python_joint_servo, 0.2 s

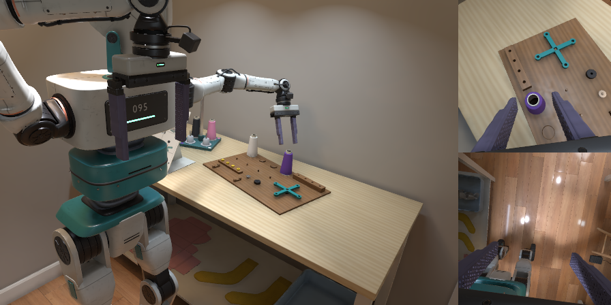R joints 150 28 -122 87 -40 97 -133, 410 -162 458, 0 0 -100, 0 -100 0, 128. L joints 86 105 -98 42 -52 86 84, 214 757 166, 41 -25 -88, -50 -86 1, 62. Torso joints 401. Base. Camera 892 -542 701, -57 73 -39, 77 64 6
right.servo_j([2.625, 0.486, -2.129, 1.526, -0.692, 1.686, -2.317])
right.gripper.move(0.128)
left.servo_j([1.495, 1.827, -1.703, 0.738, -0.908, 1.496, 1.466])
left.gripper.move(0.062)
torso.move(0.401)
base.move(0.000, 0.000, 0.000)

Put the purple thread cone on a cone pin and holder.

left.servo_j([1.509, 1.800, -1.790, 0.721, -0.853, 1.447, 1.444])
